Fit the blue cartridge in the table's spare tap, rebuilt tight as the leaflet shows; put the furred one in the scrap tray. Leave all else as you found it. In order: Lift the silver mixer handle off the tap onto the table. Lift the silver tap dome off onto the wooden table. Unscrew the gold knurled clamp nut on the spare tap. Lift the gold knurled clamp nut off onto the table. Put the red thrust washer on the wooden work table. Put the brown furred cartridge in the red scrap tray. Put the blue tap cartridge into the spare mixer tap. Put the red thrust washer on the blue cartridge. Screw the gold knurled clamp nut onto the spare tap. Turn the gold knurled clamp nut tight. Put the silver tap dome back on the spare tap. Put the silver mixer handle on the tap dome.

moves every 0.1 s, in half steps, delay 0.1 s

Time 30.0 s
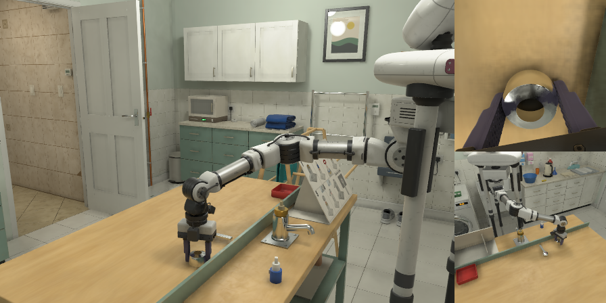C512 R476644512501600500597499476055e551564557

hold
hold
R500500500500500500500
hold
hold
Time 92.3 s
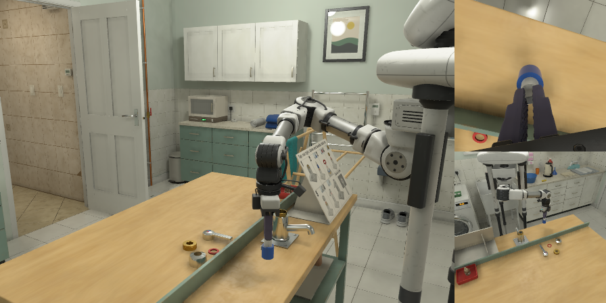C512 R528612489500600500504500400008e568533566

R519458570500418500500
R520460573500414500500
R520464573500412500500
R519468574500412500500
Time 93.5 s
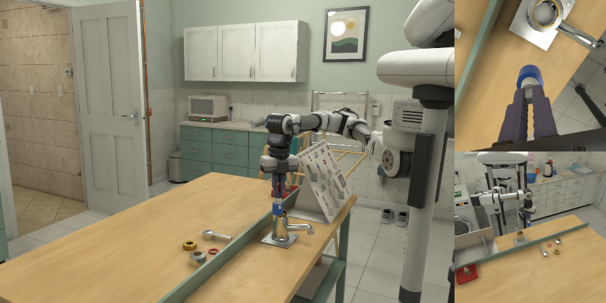C512 R541598534500600499596500529008e609546591

R520500577500412500500
R521502575500416500500
R516508562500432500500
R512514542502450501500
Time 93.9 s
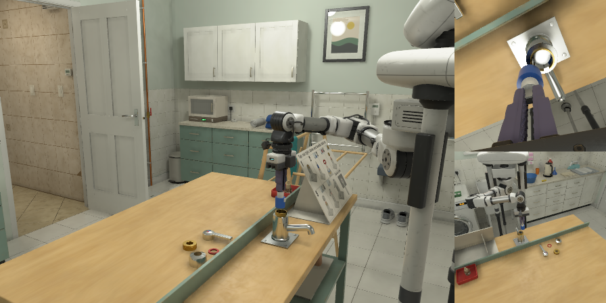C512 R546598550500600499563501578008e622553594

R505518522502472501500
R501518507
R500512500
hold
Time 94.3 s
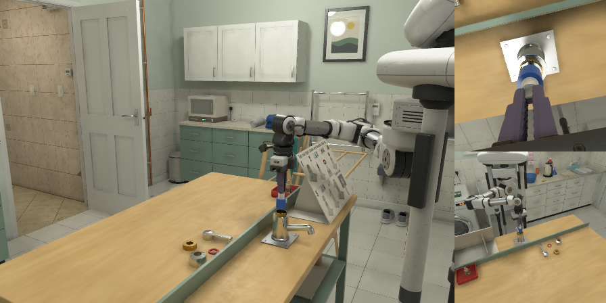C512 R547601554500600500549500587008e627557594

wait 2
R500500500
R502504501
R502508501
R502510501
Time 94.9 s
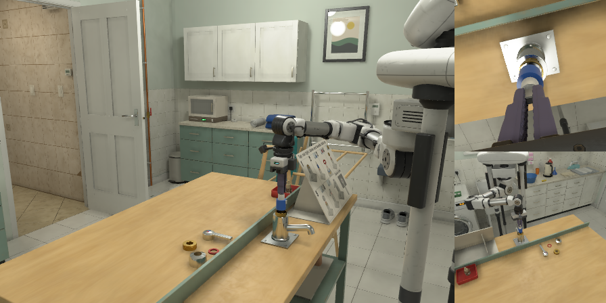C512 R547602554500600500549500587008e627557594

R501510498
R501510498
R500512500
R500512500
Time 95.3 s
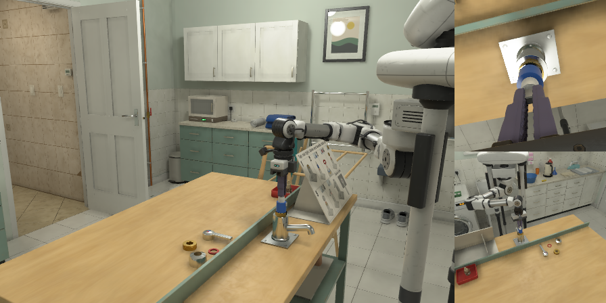C512 R547604554500600500549500587008e627559594

R500512500
R500510500
R500510500
R500512500
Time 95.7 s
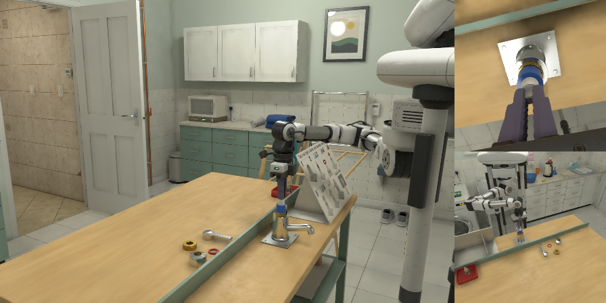C512 R547607554500600500549500587008e627560594

R500512500
R500510500
R500510500
R500512500
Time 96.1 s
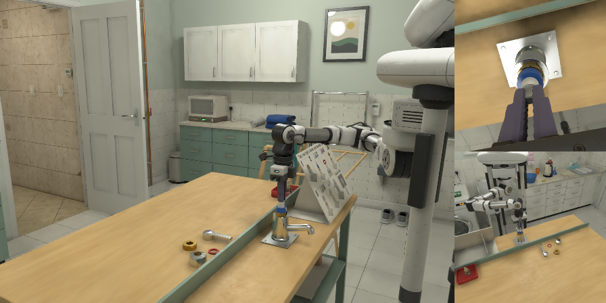C512 R547609554500600500549500587008e628561594

R501512498
R501510498
R500510500
R500512500
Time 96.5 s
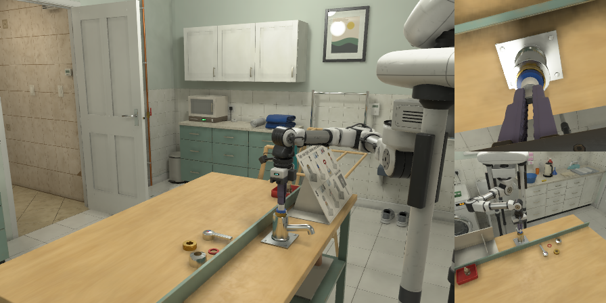C512 R547611554499600500549500587008e628562594

R500510500
R500506500
R500500500
hold
hold
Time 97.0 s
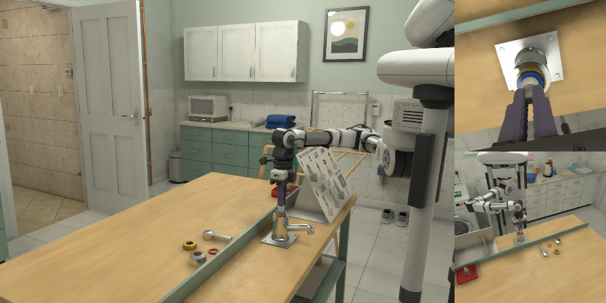C512 R547613554499600500549500587008e628563594

hold
hold
hold
R500500500500500500520
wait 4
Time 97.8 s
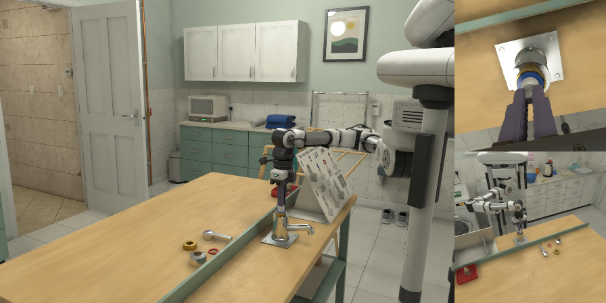C512 R547613554499600500549500587013e628563594

hold
hold
hold
R500480500
R496460498501500498524
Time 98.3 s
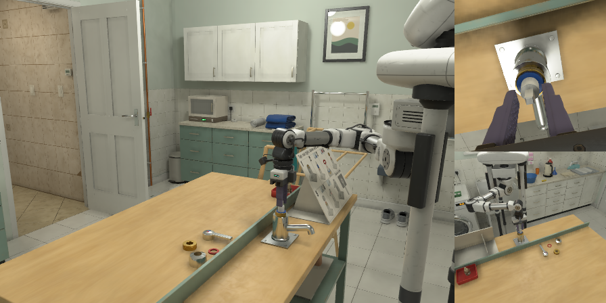C512 R547612554500600500549500587028e628563594

R472456490
R444468477
R419486466
R403502461
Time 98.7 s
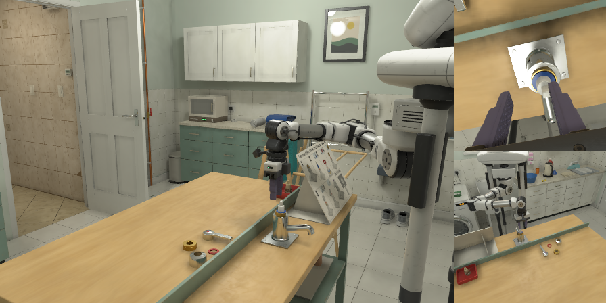C512 R540605551500600500549500587049e621558594

R401518458
R402530459
R406540460
R408548461
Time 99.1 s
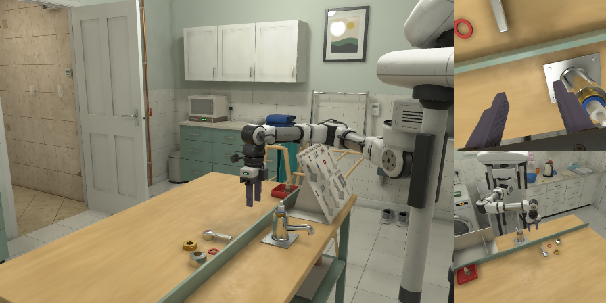C512 R520609543501600500549499587052e599557590

R408552461
R407552463
R407552463
R415556464e427536448
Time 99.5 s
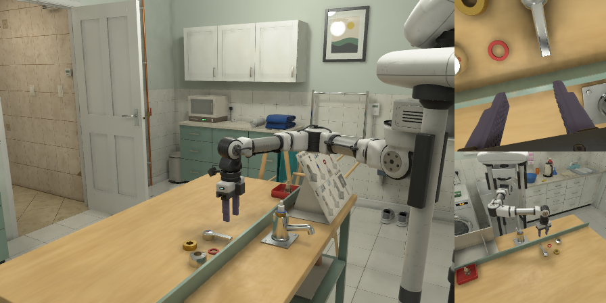C512 R500619535501600500549500587052e580561581

R435568473
R460582482
R481576494
R494558499
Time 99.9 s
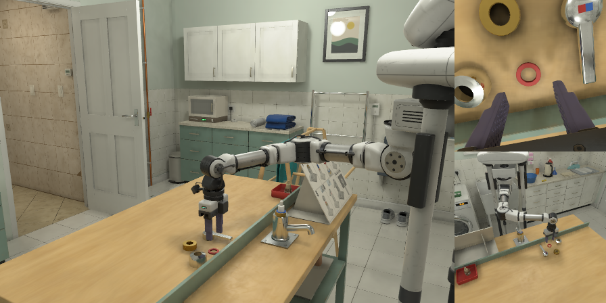C512 R488633530501600500549500587052e568569572

R500530500
R502512501
hold
hold
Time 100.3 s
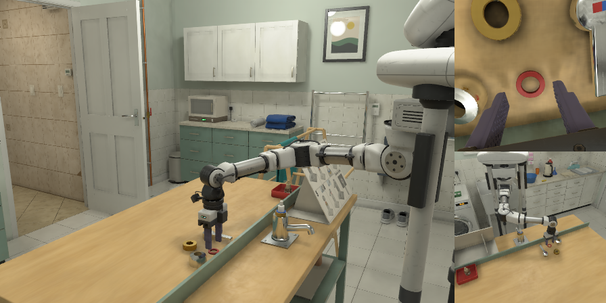C512 R488639530500600500549500587052e568572571

R500518500
R499534502
R500536500
R500522500
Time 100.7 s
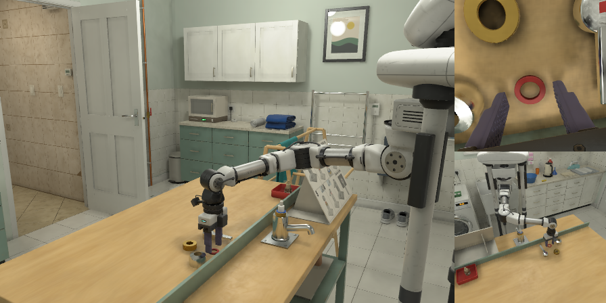C512 R488643530500600500549500587052e568574571

R500510500
hold
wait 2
R500500500500500500460
R500500500500500500460
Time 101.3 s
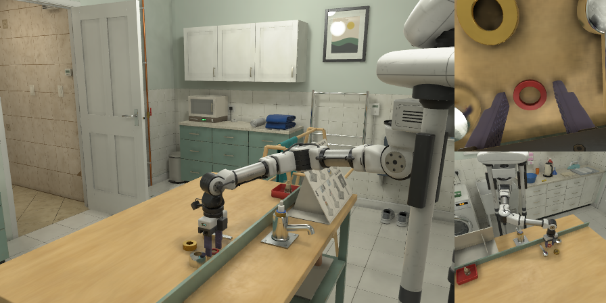C512 R488645530500600500549500587052e568575571

R500500500500500500460
R500500500500500500460
R500500500500500500464
hold
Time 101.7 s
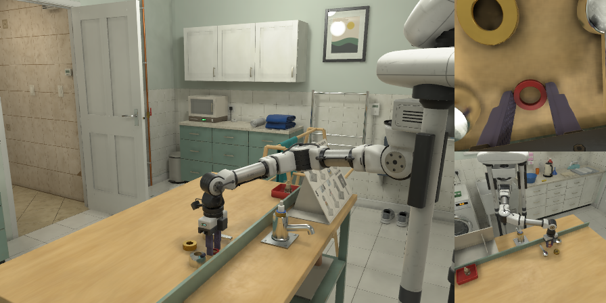C512 R488645530500600500549500587036e568575571

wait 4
R500484500
R500464500
R502434501
R509416504
R526412511
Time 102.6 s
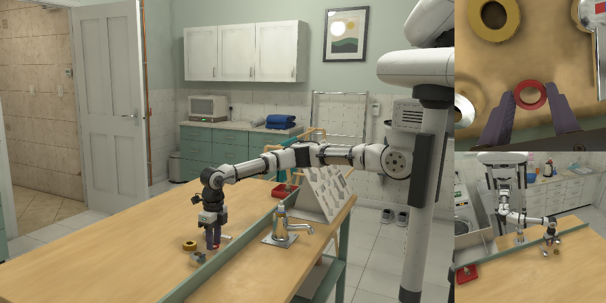C512 R488638530500600500549500587036e568572572

R547422521
R568434530
R581444534e572478550
R589448535e579484548
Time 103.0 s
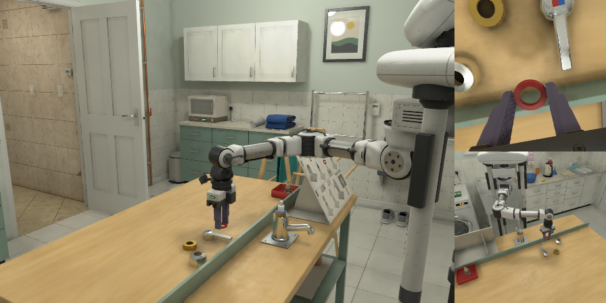C512 R497622534499600500549500587036e576563578

R589450537
R589450537
R589452537
R592458539
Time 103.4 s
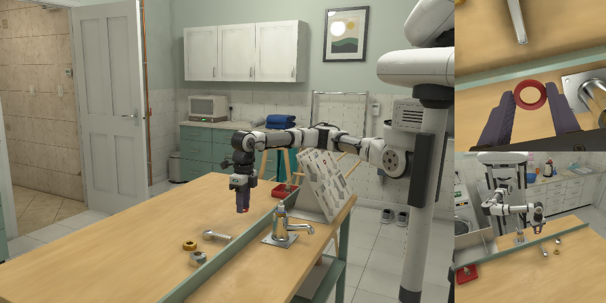C512 R515611541499600500549500587036e592559587

R594468540
R596482541
R596494541
R579512533
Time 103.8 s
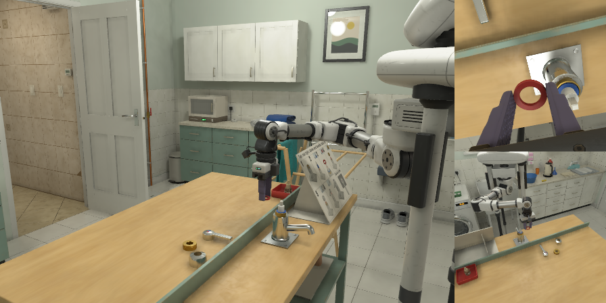C512 R534604549500600501549500587036e612556593

R557526523
R530534511e536530503
R511532505
R502522501500500500500
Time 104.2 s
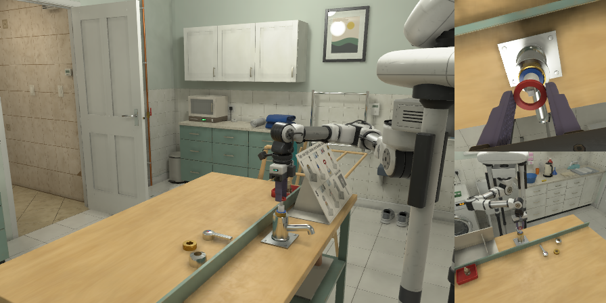C512 R547609554500600500549500587036e627560594

hold
hold
hold
R500502500
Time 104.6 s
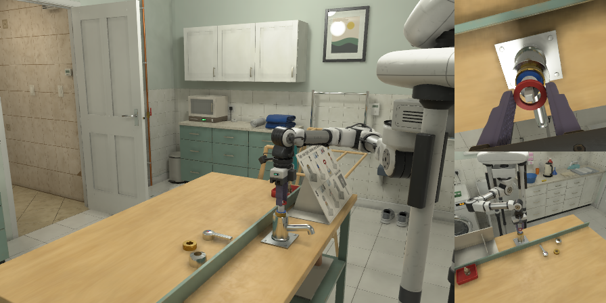C512 R547611554500600500549500587036e627562594

R500504500
R501508498
R499510497
R498510499
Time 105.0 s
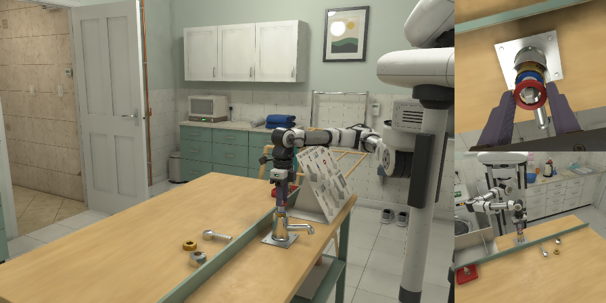C512 R547612554500600500549500587036e627562594

R500510500
R500510500
R501510498
R500510500
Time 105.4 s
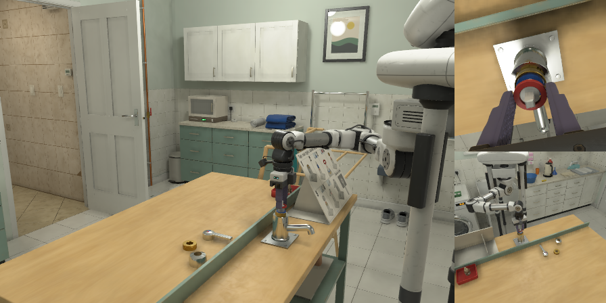C512 R547614554500600500549500587036e627563594

R500512500
R500512500
R500510500
R500510500
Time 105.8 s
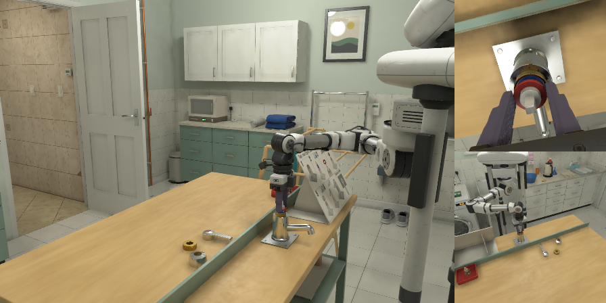C512 R547617554500600500549500587036e628564594

R500510500
R500508500
R500506500
hold
